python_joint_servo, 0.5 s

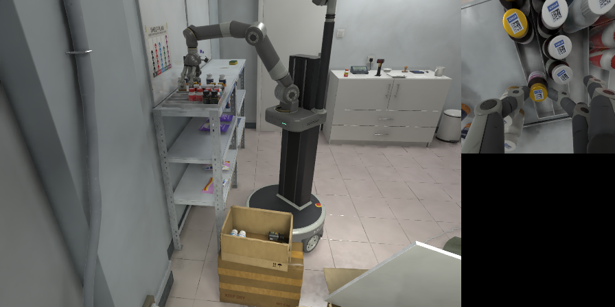R joints 19 26 -43 77 -12 99 -121, 447 -431 1181, 2 -1 -100, 87 49 1, 30, tips 0 -27 176, 30 95 177, 0 26 178, -30 94 176. Torso joints 740. Base. Camera 1325 1140 1577, -53 -72 -46, -80 60 -3
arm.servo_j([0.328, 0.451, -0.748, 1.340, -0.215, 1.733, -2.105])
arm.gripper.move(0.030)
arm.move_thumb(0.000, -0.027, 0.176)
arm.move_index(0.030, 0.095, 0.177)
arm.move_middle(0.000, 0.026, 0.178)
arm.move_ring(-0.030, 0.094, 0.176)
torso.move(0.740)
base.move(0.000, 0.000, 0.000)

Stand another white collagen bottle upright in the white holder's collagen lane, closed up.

arm.servo_j([0.363, 0.445, -0.739, 1.352, -0.172, 1.730, -2.137])
arm.gripper.move(0.015)
arm.move_thumb(0.000, -0.020, 0.174)
arm.move_middle(0.000, 0.013, 0.174)
